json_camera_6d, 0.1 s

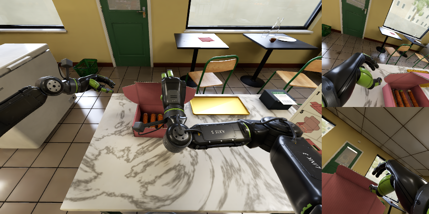R 18 -85 481, -5 -35 93, 2 -93 -35, 32, tips 15 24 124, 23 70 125, 6 70 125, -10 40 63, -22 40 57. L -235 -91 607, 81 31 50, 18 67 -72, 30, tips 15 -24 124, 24 -70 126, 6 -70 125, -10 -40 66, -21 -39 60. Base. Camera 548, 0 -72 -69
{"right": {"position": [0.018, -0.085, 0.481], "rotation": [-0.998, 0.001, -0.058, 0.020, -0.935, -0.354], "gripper": 0.032, "thumb": [0.015, 0.024, 0.124], "index": [0.023, 0.070, 0.125], "middle": [0.006, 0.070, 0.125], "ring": [-0.010, 0.040, 0.063], "little": [-0.022, 0.040, 0.057]}, "left": {"position": [-0.235, -0.091, 0.607], "rotation": [0.560, -0.669, -0.489, 0.181, 0.675, -0.715], "gripper": 0.030, "thumb": [0.015, -0.024, 0.124], "index": [0.024, -0.070, 0.126], "middle": [0.006, -0.070, 0.125], "ring": [-0.010, -0.040, 0.066], "little": [-0.021, -0.039, 0.060]}, "base": [0.000, 0.000, 0.000]}

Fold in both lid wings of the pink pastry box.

{"right": {"position": [0.051, -0.083, 0.479], "rotation": [-0.982, -0.003, -0.187, 0.040, -0.979, -0.199], "gripper": 0.031, "thumb": [0.015, 0.023, 0.124], "index": [0.023, 0.070, 0.125], "middle": [0.006, 0.070, 0.125], "ring": [-0.010, 0.040, 0.065], "little": [-0.021, 0.040, 0.059]}, "left": {"position": [-0.233, -0.091, 0.607], "rotation": [0.560, -0.669, -0.489, 0.182, 0.675, -0.715], "gripper": 0.030, "thumb": [0.015, -0.024, 0.125], "index": [0.024, -0.070, 0.126], "middle": [0.006, -0.069, 0.125], "ring": [-0.010, -0.040, 0.066], "little": [-0.021, -0.039, 0.060]}, "base": [0.000, 0.000, 0.000]}
